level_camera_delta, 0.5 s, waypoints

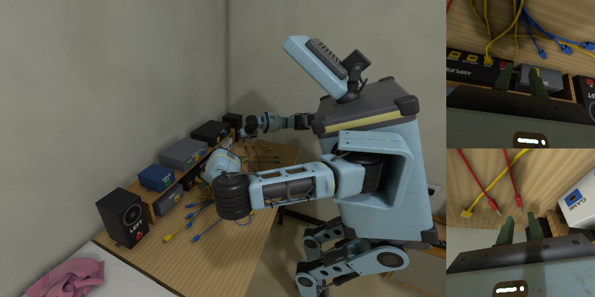R 154 645 1271, -7 86 50, -99 0 -14, 28. L -99 603 748, -46 85 24, -46 0 -89, 35. Base. Camera 706, -1 48 88, 100 1 0

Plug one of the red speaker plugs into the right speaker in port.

R500507501500500500500 L503470309499500498500 B500500500
